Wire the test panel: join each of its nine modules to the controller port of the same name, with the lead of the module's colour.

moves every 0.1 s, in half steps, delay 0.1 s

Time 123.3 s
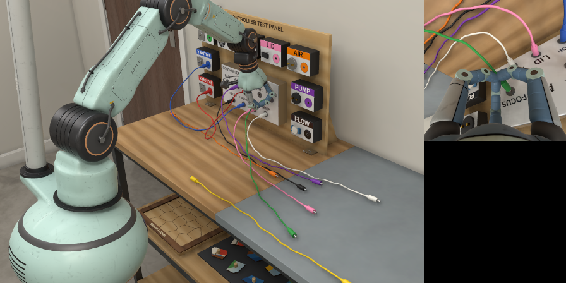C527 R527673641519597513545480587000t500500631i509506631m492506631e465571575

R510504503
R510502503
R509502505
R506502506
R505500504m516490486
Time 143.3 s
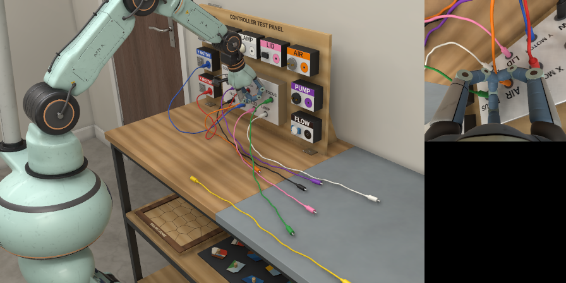C527 R523673656531592523551463578000t500501631i508506631m491500631e444567601

R506498502t500510490i483489485m518493484
Rt500494498i496496495m505501495
R506498502t500482501i506502501m494507500
R503498499t500481502i508505502m494510502
R495494494t500481503i508508503m495509502
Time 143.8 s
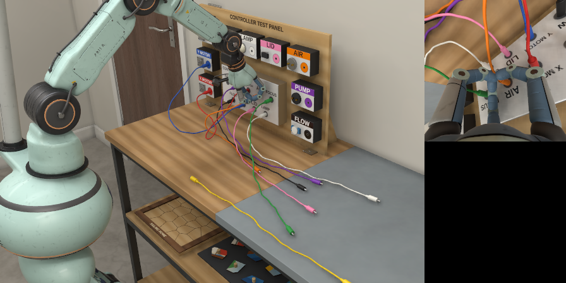C527 R523672656531592524551463577000t500497630i509504630m489500631e443567601

R487486490t500491501
R478480483t500499500i501501500
R466474468498492499500t500503500
R452472452495480503500
R445484435494462506500
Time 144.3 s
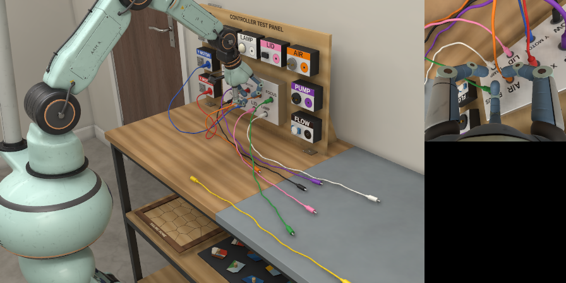C527 R519668652531592524549463579024t500479633i518510633m484509632e439561598

R442500423491448508500
R443512415487436508500
R442518411484430510500
R442520411483428507500
R441522408484426505500
